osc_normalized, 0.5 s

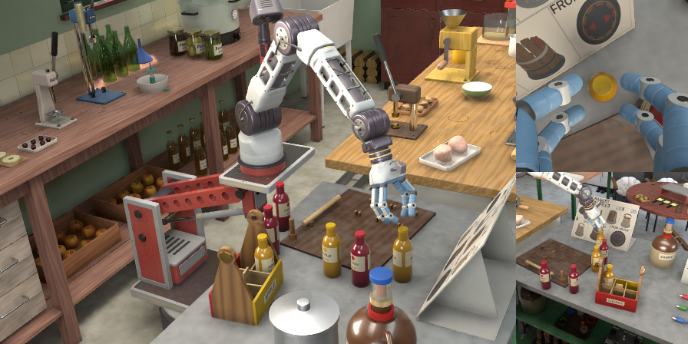R 928 -338 193, 41 -24 -88, -50 -86 0, 37, tips 18 -26 147, 18 26 147, -18 27 147, -18 -27 147. Base. Camera 1475 -1804 1110, -50 75 -44, 85 52 -8

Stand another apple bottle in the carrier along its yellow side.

[0.000, -0.001, -0.199, 0.000, 0.000, 0.000, 0.41, 0.000, 0.000, 0.000, 0.000, 0.000, 0.000, 0.000, 0.000, 0.000, 0.000, 0.000, 0.000, 0.000, 0.000, 0.000]
